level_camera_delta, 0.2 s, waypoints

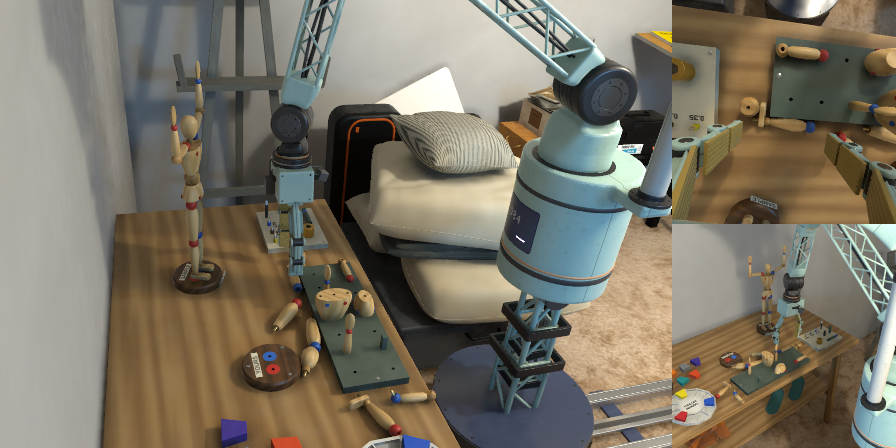R -57 813 1232, 2 100 -7, 23 -7 -97, 131. Camera 889, 3 50 86, 100 -7 0

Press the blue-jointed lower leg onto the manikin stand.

R500524499
